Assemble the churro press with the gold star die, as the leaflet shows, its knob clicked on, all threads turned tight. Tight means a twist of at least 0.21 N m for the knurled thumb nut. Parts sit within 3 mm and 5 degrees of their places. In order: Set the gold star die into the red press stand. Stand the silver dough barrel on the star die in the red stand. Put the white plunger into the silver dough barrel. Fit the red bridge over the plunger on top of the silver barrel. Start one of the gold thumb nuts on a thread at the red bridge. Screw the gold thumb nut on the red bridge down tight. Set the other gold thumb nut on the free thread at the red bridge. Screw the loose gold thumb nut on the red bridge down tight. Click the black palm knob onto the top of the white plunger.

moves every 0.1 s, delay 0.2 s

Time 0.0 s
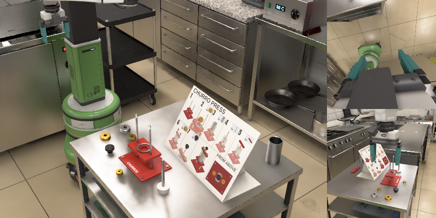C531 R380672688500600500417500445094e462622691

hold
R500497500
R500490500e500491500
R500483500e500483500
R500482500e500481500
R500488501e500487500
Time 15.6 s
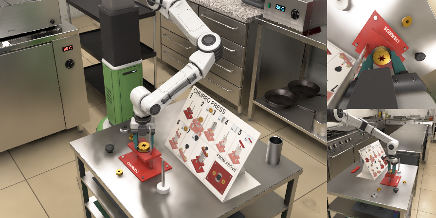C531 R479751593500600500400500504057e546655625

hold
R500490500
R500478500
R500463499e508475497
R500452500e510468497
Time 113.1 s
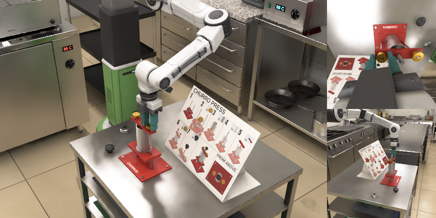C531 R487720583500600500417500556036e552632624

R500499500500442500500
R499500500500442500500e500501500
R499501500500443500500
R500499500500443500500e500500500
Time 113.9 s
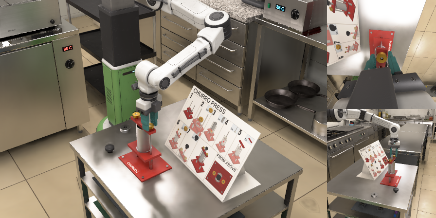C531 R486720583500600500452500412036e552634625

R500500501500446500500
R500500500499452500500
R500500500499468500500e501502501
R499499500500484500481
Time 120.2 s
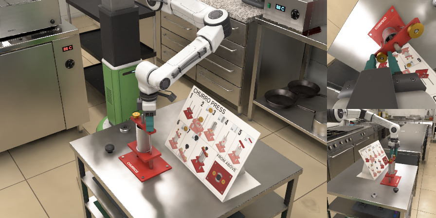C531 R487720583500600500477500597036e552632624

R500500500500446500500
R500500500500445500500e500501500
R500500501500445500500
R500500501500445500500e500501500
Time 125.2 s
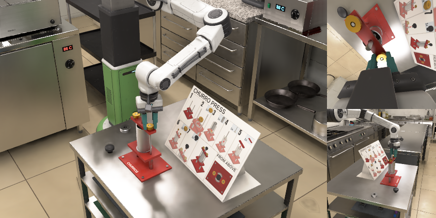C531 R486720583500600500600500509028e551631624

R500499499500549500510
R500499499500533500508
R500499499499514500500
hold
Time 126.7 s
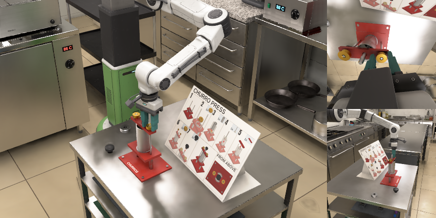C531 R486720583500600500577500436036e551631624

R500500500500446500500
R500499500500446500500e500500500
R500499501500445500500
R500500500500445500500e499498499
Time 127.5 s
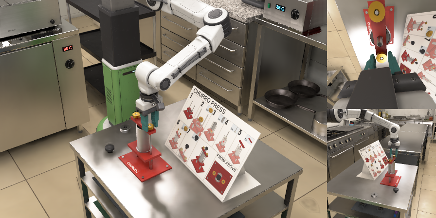C531 R487720582500600500562500578036e552632624

R500500500500445500500e500499500
R500501501500445500500
R499499501500446500500e500500500
R499499500500449500500
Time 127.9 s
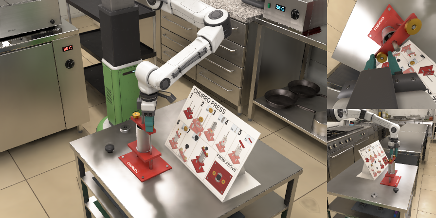C531 R487720583500600500488500599036e552632624

R500500500500455500500e500500500
R500500500501470500500
R500499500501485500481
R500500500500494500500
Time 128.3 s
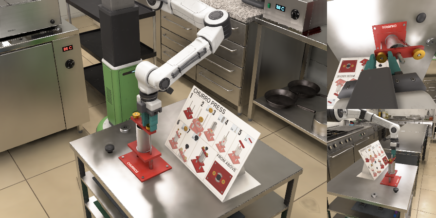C531 R487720583500600500427500569036e552632624

R500500501500497500500
R500500501500499500500
hold
hold
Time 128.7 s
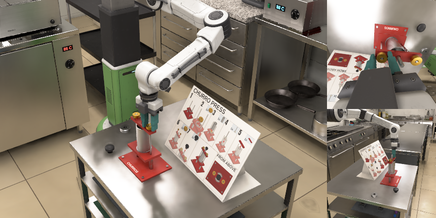C531 R486720583500600500421500561029e552633624

hold
hold
R500500500500522500500
R500500500500545500500e499498499
R500500500500554500500
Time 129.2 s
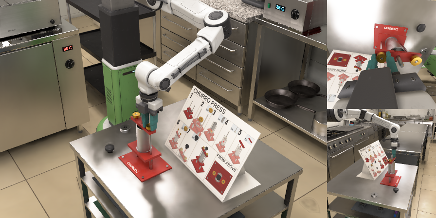C531 R486720583500600500429500570028e552633624

R500500500500554500500e499496499
R500500500500555500500
R500500500500555500500e500499500
R500500500500555500500
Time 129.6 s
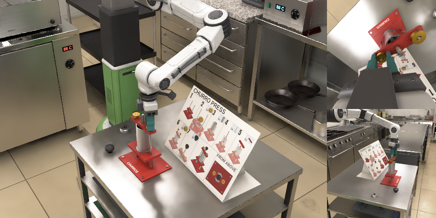C531 R486720583500600500500500600028e551632624

R500500500500556500500e499497499
R500499500500555500500
R500499500500550500510
R500499500500534500507e500500500
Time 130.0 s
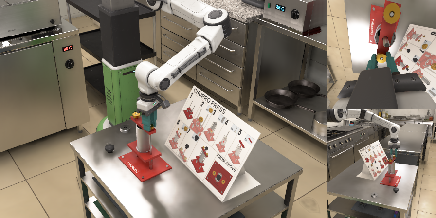C531 R487720583500600500563500577028e551631624

R500500500500516500500
hold
hold
hold
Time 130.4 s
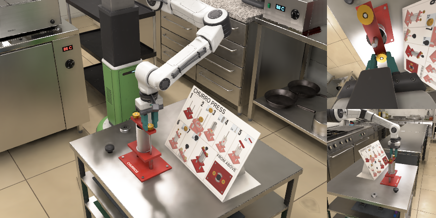C531 R487720583500600500589500546036e551631624

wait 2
R500492500
R499482501
R497469504500499500500
R494461509500497500500e504473503
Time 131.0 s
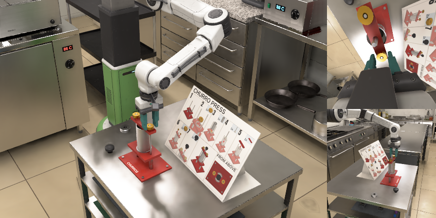C531 R486717583500600500589500546036e552629624

R488461518500494500500e501469502
R482467528500490500500
R476478534500488500500
R475490536500487500500
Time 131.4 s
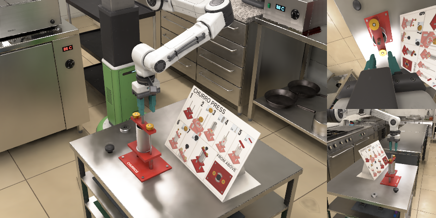C531 R482702590500600500584500554036e552618625

R479510531501489500500e489502492
R486528522501492500500e488513491
R492540511e490524492
R497543504500498500500e495528495
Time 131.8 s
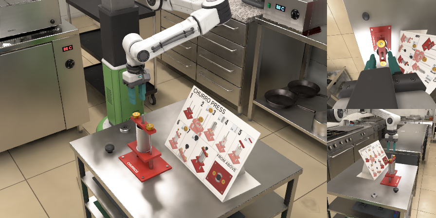C531 R473704602500600500575500566036e548619622

R500534501e497521497
R500523500
R500511500
hold
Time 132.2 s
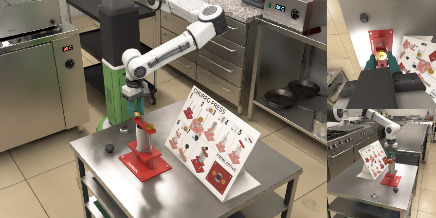C531 R472719603500600500574500568036e546628620

hold
R500500500500500500481
hold
hold
hold
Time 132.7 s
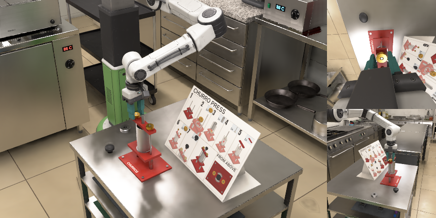C531 R472720603500600500574500568036e546629620

hold
hold
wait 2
R500500500500518500500
R500500500500536500500e499495499
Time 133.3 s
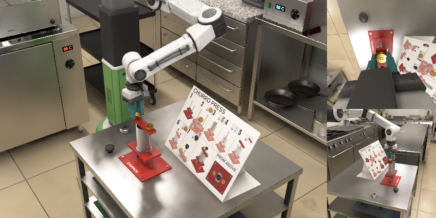C531 R472720603500600500574500568028e546629620

R500500500500545500500
R500499500500545500500
R500499500500546500500e498496498
R500500501500547500500
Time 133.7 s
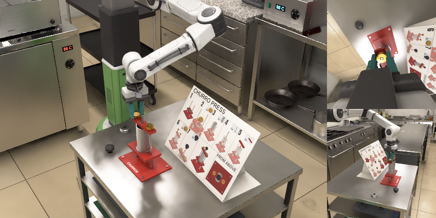C531 R472720603500600500597500526028e546628620

R500500501500545500500e498495499
R500500500500541500510
R500499500500527500507
R500499500500513500500
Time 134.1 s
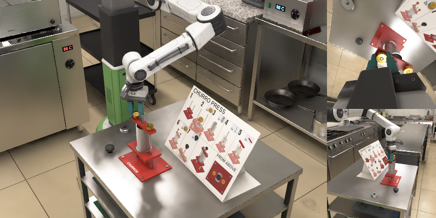C531 R472720603500600500593500463029e545626620

hold
R500500500
hold
hold
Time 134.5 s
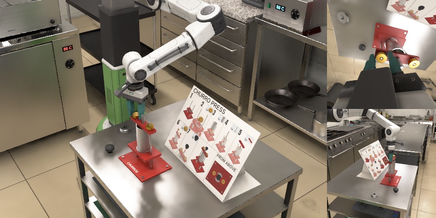C531 R472720603500600500585500447039e545626620

hold
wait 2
R500490500
R499479500e500486501
R497466501500499500500e501476502
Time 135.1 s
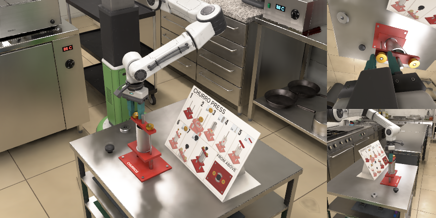C531 R472719603500600500585500447036e545625620

R493460503500497500500e497473501
R483472506500492500500
R473494509500488500528
R468517511501485500500
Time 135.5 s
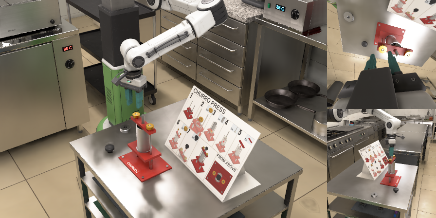C531 R469705604500600499588500452036e544616620

R466533512500484500500
R466542512500484500500e462530483
R467544511500485500500e462530487
R471546510500487500500e466535491
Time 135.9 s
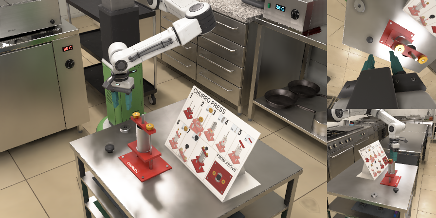C531 R455717609500600500596500473054e530625613

R474548509500488500500e470538495
R479550508500490500500e473536498
R483552506499492500500e476536501
R489553504499495500500e482536504
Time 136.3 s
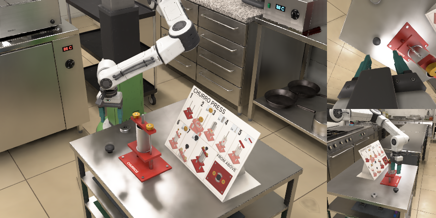C531 R443737612500600501600500490064e516640610

R494550502e486536507
R498540501500499501500e492528507
R500527501e495517505
R500513500
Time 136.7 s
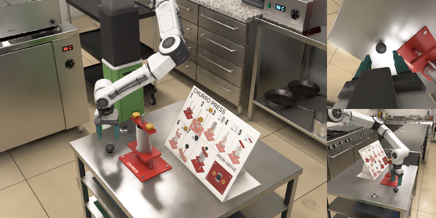C531 R440758614500600500600500495064e510655612

hold
hold
hold
hold
R499504500
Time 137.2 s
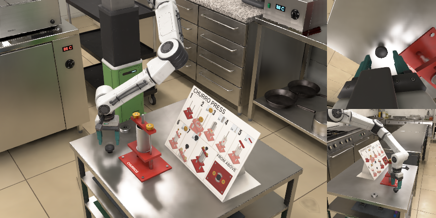C531 R440762614500600500600500496064e509657613

R499509500
R500515500
R500519500
R500517500
R500512500
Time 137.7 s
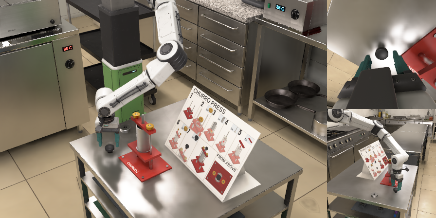C531 R440766613500600500600500496064e508661614

R500505500
hold
hold
R500500500500500500460
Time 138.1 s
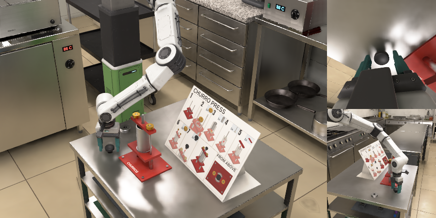C531 R440771613500600500600500496064e507663615

R500500500500500500460
R500500500500500500460
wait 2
R500500500500500500460
R500500500500500500460
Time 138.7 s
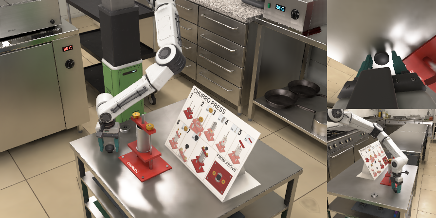C531 R440771613500600500600500496048e507663615

R500500501500500500490
R500500501500500500490
R500500500500500500490
R500500500500500500490
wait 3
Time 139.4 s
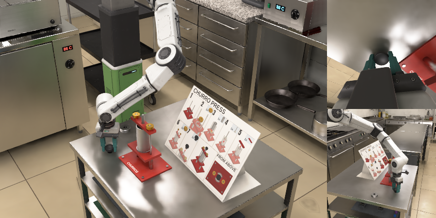C531 R440771613500600500600500496039e507663615

hold
R500491500
R500480500
R502464499e508474491
R504452498e511466489
R506446496e516463491
